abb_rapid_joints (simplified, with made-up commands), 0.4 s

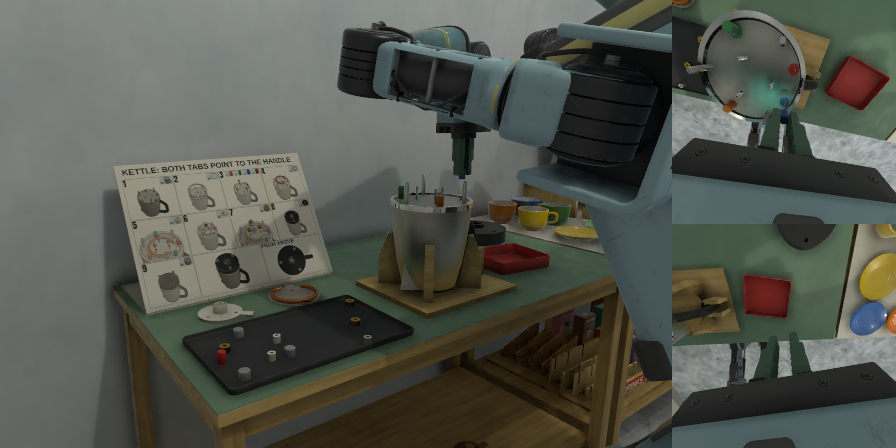R joints 130 69 -80 122 -74 106 -125, 393 -329 297, -1 0 -100, 1 -100 0, 16. L joints 129 6 -88 96 103 -92 82, 416 -50 253, -1 0 -100, -15 -99 0, 12. Torso joints 404. Base. Camera -159 874 395, 69 -68 -23, -70 -71 0
T_ROB_R: MoveAbsJ [129.6,69.3,-79.8,121.8,-73.5,106.5,-125.0], v10, fine, tool0;
T_ROB_R: g_MoveTo 15.9;
T_ROB_L: MoveAbsJ [128.7,5.9,-88.0,95.6,102.9,-92.2,81.8], v10, fine, tool0;
T_ROB_L: g_MoveTo 11.8;
Set_torso [403.6];
Set_base [0.0,0.0,0.0];

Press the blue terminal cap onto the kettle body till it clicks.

T_ROB_L: MoveAbsJ [126.5,5.8,-89.6,96.5,100.4,-90.3,82.4], v80, fine, tool0;
T_ROB_L: g_MoveTo 8.0;
